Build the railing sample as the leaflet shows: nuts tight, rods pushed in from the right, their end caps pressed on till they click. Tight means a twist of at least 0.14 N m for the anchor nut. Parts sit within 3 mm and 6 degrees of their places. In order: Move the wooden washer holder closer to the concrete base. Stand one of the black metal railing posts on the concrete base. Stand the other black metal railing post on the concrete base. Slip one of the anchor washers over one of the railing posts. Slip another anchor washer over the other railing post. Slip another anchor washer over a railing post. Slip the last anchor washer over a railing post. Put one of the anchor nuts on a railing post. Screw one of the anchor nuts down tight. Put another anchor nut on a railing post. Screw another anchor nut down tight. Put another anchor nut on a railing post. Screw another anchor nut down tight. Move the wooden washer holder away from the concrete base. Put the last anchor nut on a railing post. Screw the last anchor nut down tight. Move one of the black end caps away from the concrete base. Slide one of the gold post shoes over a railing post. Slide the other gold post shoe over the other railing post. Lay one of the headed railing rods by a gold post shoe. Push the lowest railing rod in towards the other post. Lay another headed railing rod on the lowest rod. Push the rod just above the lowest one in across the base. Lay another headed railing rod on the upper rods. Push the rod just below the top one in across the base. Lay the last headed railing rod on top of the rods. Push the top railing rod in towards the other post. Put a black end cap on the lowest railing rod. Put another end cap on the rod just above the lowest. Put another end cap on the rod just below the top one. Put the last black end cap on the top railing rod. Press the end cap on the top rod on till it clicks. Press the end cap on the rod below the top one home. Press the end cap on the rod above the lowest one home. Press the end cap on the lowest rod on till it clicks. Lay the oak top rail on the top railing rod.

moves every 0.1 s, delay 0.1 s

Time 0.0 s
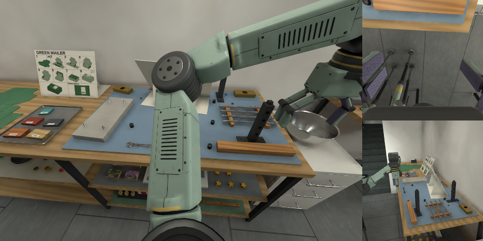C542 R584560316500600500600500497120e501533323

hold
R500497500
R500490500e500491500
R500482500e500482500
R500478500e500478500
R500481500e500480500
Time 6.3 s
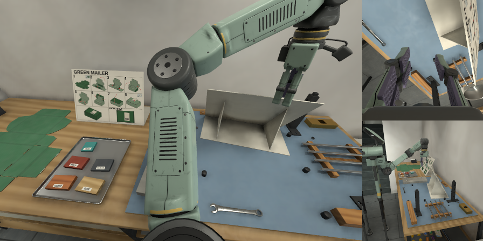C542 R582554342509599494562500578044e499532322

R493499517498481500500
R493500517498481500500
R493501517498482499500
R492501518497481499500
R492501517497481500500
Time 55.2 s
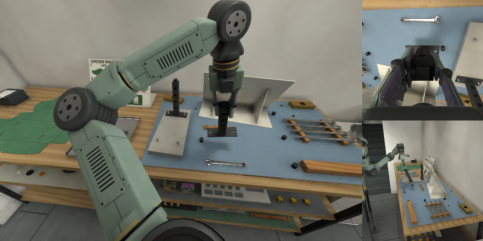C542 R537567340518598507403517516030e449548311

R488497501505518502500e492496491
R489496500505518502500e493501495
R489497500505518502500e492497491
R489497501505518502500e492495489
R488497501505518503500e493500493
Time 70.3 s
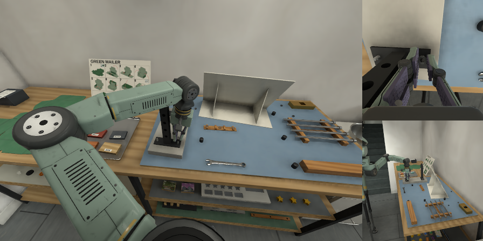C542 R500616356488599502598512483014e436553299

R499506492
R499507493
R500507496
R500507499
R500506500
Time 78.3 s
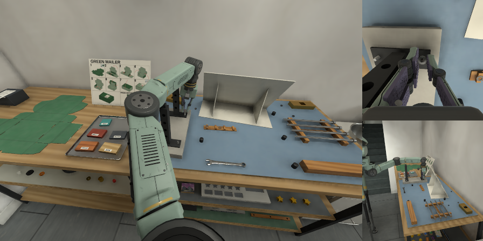C542 R509616410488599502598512483013e475560329

Re504484498
Re506480497
Re507481497
Re508482497
Re509482497
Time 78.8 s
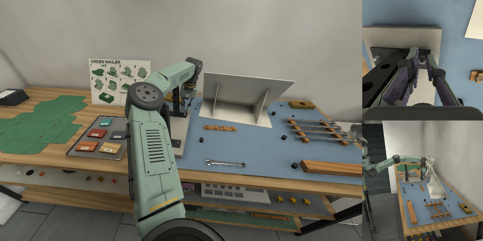C542 R509617410488599502598512483013e477553328

hold
Re504494499
hold
hold
R500500499
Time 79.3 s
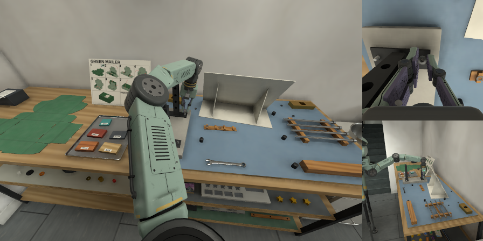C542 R509616410488599502598512483013e480547327

R499503495
R499505492e490501498
R499506493e490504500
R500507496e493506501
R500506498e495506501
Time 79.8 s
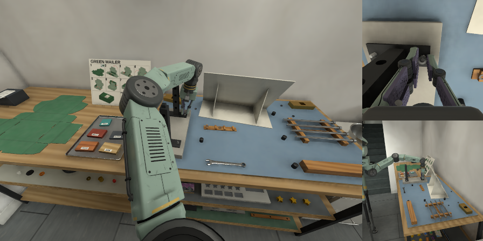C542 R509619408488599503598512483013e476548326

R500505499e496508502
R500503500
hold
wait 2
R500500500499500500506
hold
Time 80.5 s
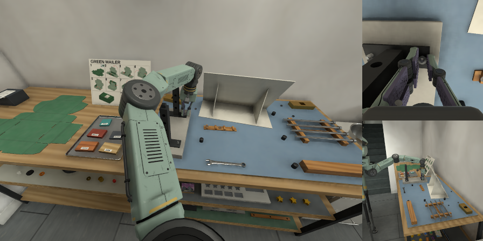C542 R509620407488599503598512483013e475551326

R500501500500500500500
hold
hold
hold
R501493499
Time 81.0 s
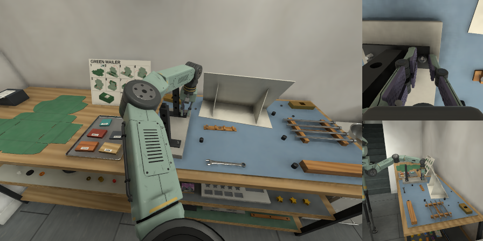C542 R509621407488599502598512483020e475551326

R502486499500500500505
R508481496e499498499
R517479492500499498500e498501500
R528484485500498497500e499498499
R537490480499497496500
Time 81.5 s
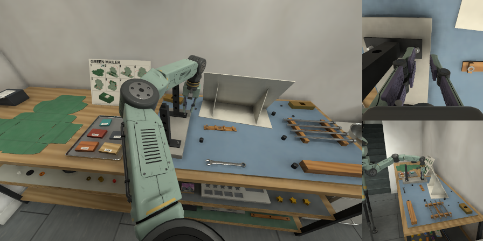C542 R514612405490599502598510484025e474550326

R542496478499497495500
R539502479499497495500
R534508482499497496500
R527511485499497497500
R519510490499498497500
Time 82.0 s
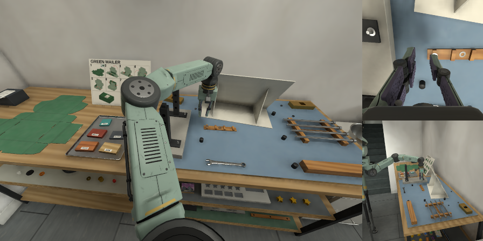C542 R534613394497600501599503489025e476548326

R512507494
R507505496
R504503498500500499500
hold
hold
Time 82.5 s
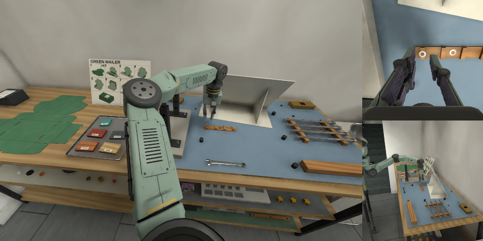C542 R539616391500600500600500491025e477550326

R500505499
R500511498
R500518496
R500521495
R500519496
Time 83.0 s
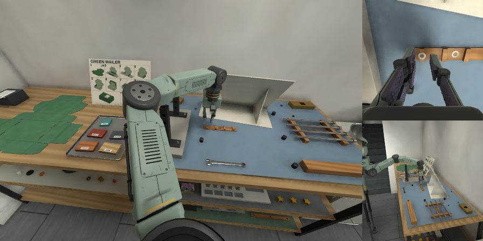C542 R540620390500600500600500491025e476551327

R499515497
R499510498
R500507499
R500503499
hold
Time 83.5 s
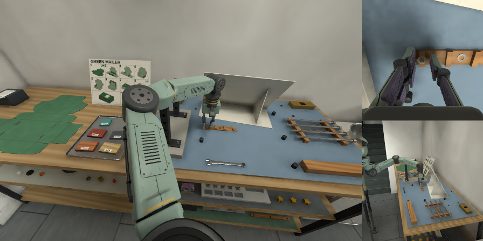C542 R539628389500600500600500491025e474555327

hold
R500500500500500500488
hold
hold
hold
hold
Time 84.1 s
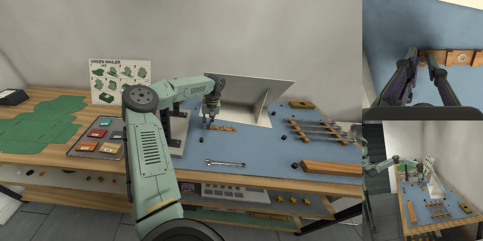C542 R539628389500600500600500491014e474555327

R500500500500500500497
hold
hold
hold
hold
R500492500
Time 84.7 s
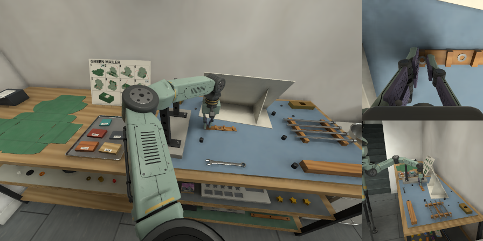C542 R539628389500600500600500491013e474555327

R499483501
R496471506
R492463512500500499500
R487458514499501498500
R482456514e500492497
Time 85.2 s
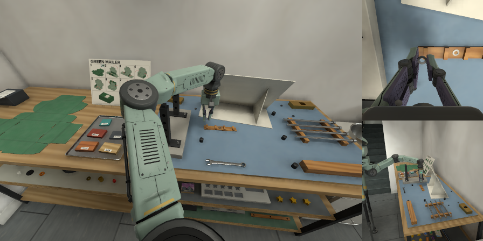C542 R538616391501600500600499491013e474550326

R476457511500501499500e496493496
R472459509500501499500
R466461505500501499500
R463466501500501499500
R458472496500501499500
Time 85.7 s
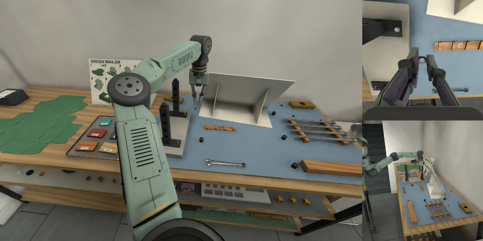C542 R522591397504600500599496488013e471545323

R455477492499501499500
R455485487499501498500
R453492483e465501480
R453500479499501499500e461509478
R455507476499502499500
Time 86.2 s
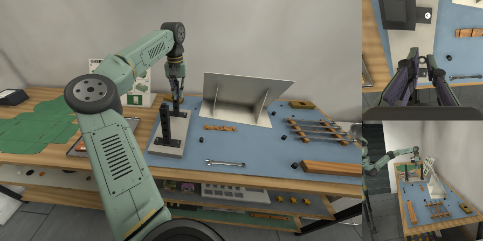C542 R499582391507600499599493487013e456541313

R459516473499502499500
R464522472499501499500
R471529471499501498500
R476535470
R484539471500501498500
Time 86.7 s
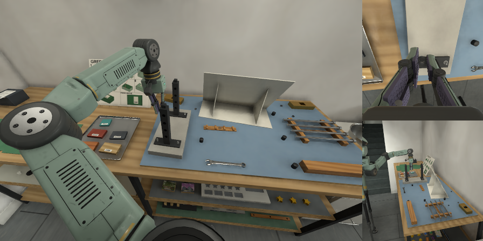C542 R477594375509600499598490484013e436548297

R490540472
R496537477499501499500
R501531482499501499500
R502523488
R501516491
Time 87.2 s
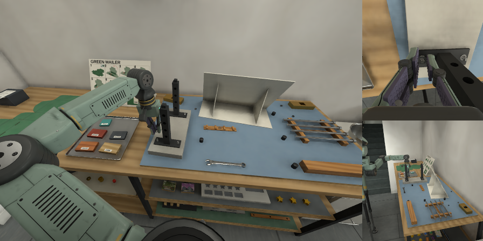C542 R474613362511599498598488483013e424559285

R501508495
R500504498
R500501500499500499500
R500500500
hold
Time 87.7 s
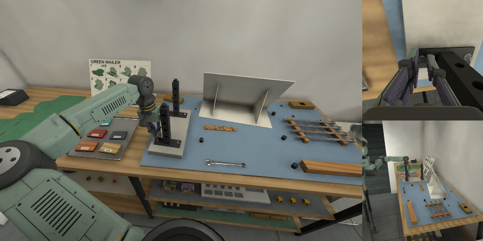C542 R474617361512599498598487483013e423561283

hold
R500503496
R501506492
R501508493
R500508496
R499507499e500499499
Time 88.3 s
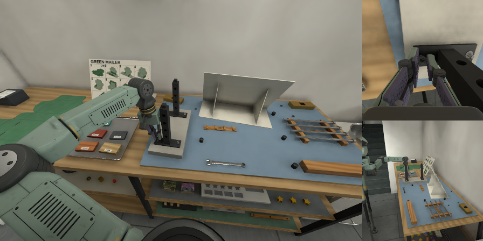C542 R474619358512599498598487483013e422562281

R499507499
hold
hold
hold
R501500500500500500507
hold
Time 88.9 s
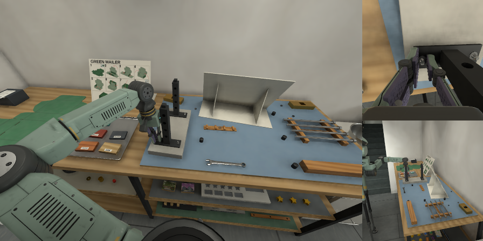C542 R474621358512599498598487483013e422562281

hold
hold
hold
hold
R498493501
R497484502500499500516
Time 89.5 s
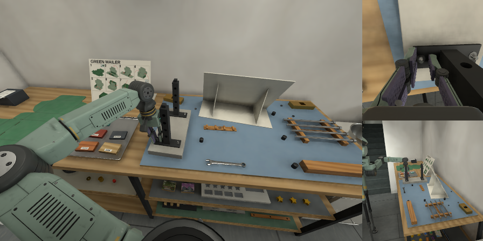C542 R474621358512599498598487483020e422562281

R496478504500495499500
R494476508499490498500
R493479512497486497500
R493482514496484497500
R494485514496483497500
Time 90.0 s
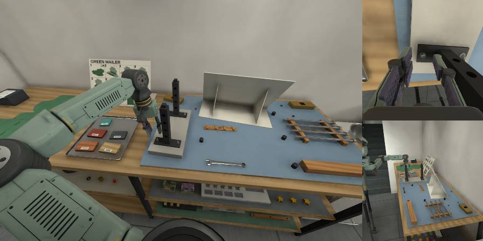C542 R472610361515599497599484497036e423558282

R495486512496482497500
R495487511495481497500
R497488511495483497500
R498489510494483497500
R499491508494483498500
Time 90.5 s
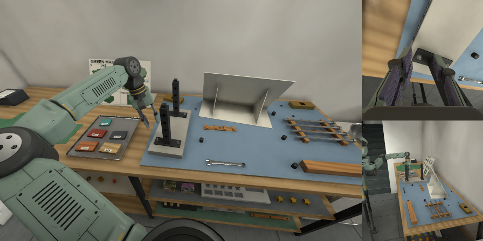C542 R469602368523597495593480531036e426554286

R501492508493483499500
R503493507492483500500
R506494507492483501500
R508496507492484502500
R512498506491484504500e514490514
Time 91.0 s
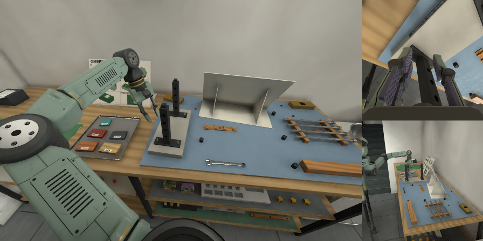C542 R470598372527596490577485562036e431551292

R514501506491484505500e516489515
R518502506492485506500
R521504506492485507500
R526507506493486509500
R530509507494486510500
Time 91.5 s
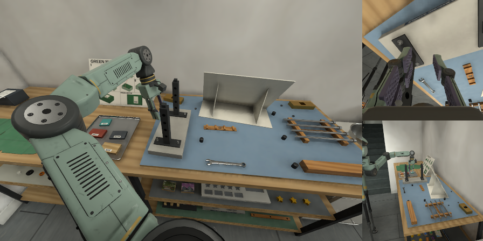C542 R479598376522596481555504583036e440546301

R538512508496486512500
R543514509498488512500
R548516509500489512500e529501523
R549516508502489511500e528506523
R551516508504491508500
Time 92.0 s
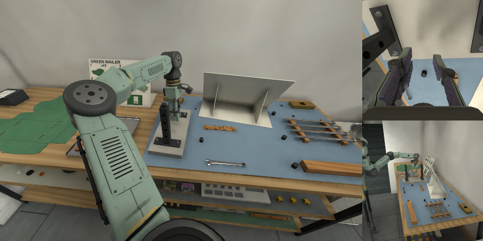C542 R500605380506597478531519593036e455545313

R553515508506493506500
R551514507507494505500
R553513506507494503500e528507516
R553512505507495501500e524514515
R552511504508496499500e523510512
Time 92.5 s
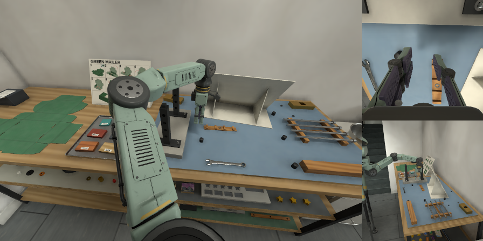C542 R528613384497599487515513598036e471548324

R547508503507497498500
R540506501506498498500
R530505501504498498500
R519503501503499498500
R510501501
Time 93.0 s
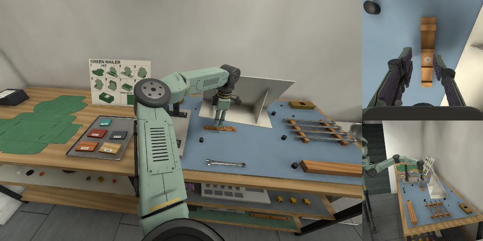C542 R552618385499600498510502600036e483551329

R505500500501500499500
hold
hold
hold
R502508500
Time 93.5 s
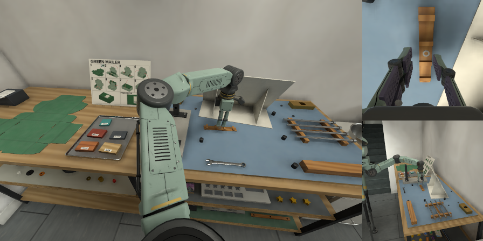C542 R555618385500600500509500600036e484551329

R504516500
R505522499
R505523499
R502518500
R501510500
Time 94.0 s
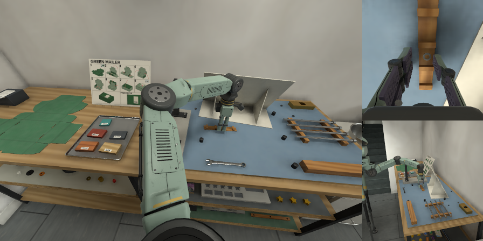C542 R557627385500600500509500600036e485555331

R500505500
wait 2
R500500500
R500499500
R499499497
R499499493
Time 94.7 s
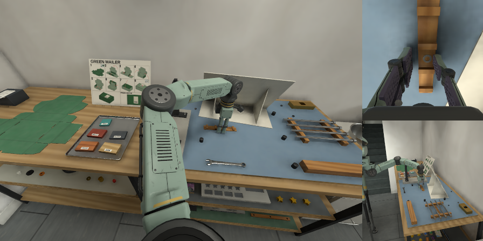C542 R557629385500600500509500600036e485556331

R499499491
R499500490
R499501490
R499501491
hold
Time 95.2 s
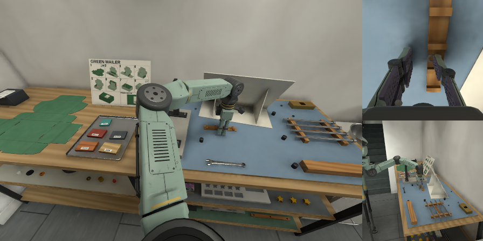C542 R557628381500600500509500600036e482555330

R500500498
R500497499
R501494501500500500524
R502495508
R504498514
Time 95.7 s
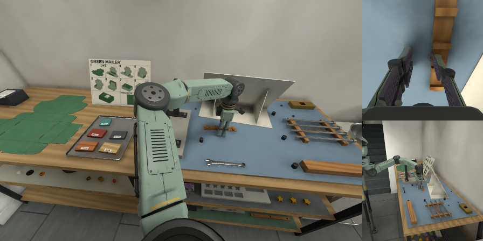C542 R557627379500600500509500600037e482554329

R505502517
R506504516
R504506509
R501507503
R499506501
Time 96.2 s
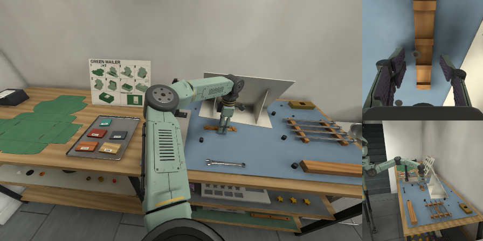C542 R559628386500600500509500600060e488557331

R500504500
hold
hold
R499500500500500500469
hold
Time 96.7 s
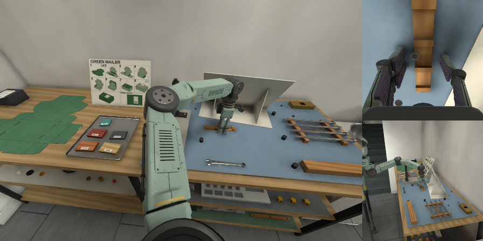C542 R559630387500600500509500600060e488558332

hold
hold
hold
hold
hold
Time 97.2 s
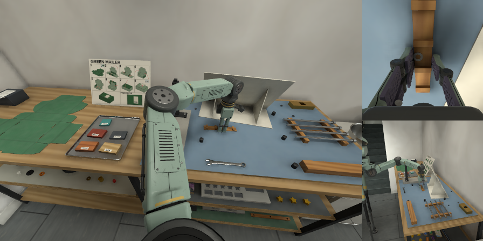C542 R559630387500600500509500600030e487558332

hold
hold
hold
R500500500500500500510
hold
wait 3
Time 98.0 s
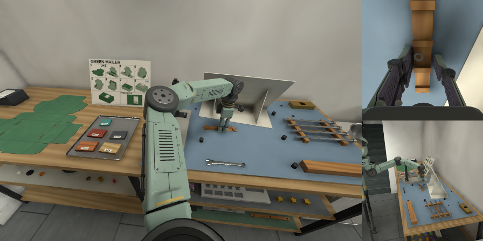C542 R559630387500600500509500600040e487558332

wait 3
R500496500
R499492499500500500496
R497492496
R496495493
R496498493
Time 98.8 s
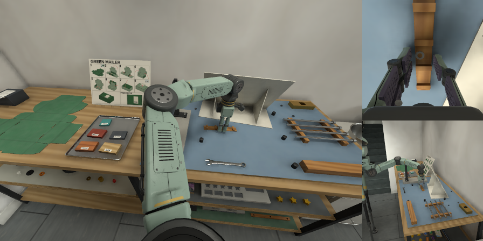C542 R558628386500600500509500600036e486556331

R496501494
R498504496
R500504499
R500503500
R500502500
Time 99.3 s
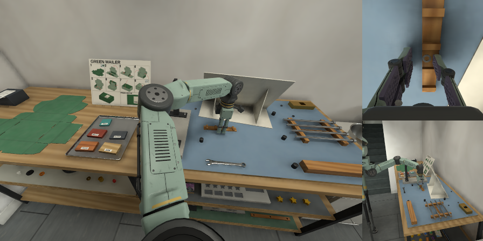C542 R557628383500600500509500600036e484556330

hold
hold
hold
R500500498
R500500497
R499500496
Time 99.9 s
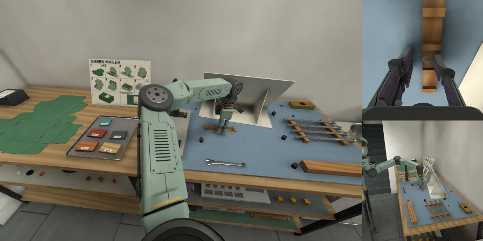C542 R557629383500600500509500600036e484556330

R499500494
R499500494
R500500494
R500500496
R500500497
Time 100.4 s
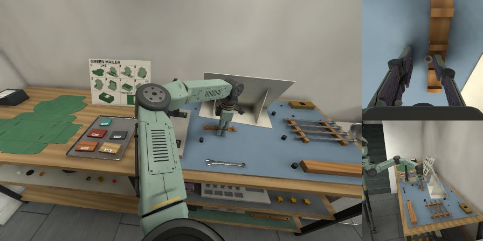C542 R556629380500600500509500600036e482555330

hold
R500500499
hold
hold
hold
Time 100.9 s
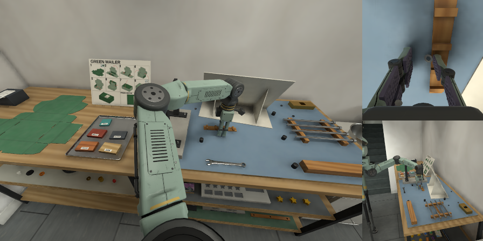C542 R556629379500600500509500600036e481555330

R500498501
R500496502
R500494502500500500524
R503495507
R506498512
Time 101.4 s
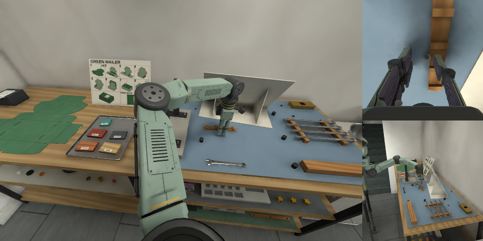C542 R556627380500600500509500600039e482554329

R507502514
R507504514
R504506509
R501508503
R499507500
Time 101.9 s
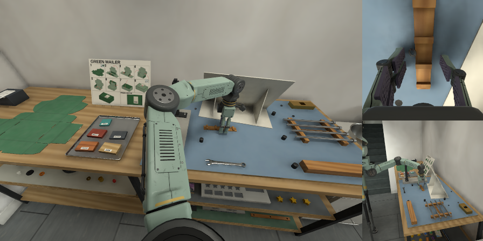C542 R559629386500600500509500600060e488557332

R500504500
hold
hold
R500500499500500500484
hold
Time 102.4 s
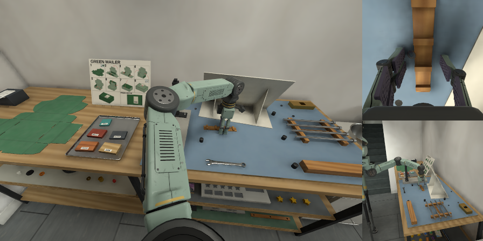C542 R559630386500600500509500600060e488558332

hold
hold
hold
hold
hold
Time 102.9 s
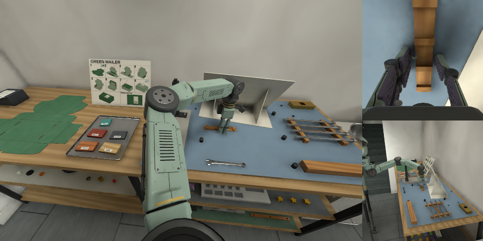C542 R559630386500600500509500600044e488558332

hold
hold
R500501501500500500486
hold
hold
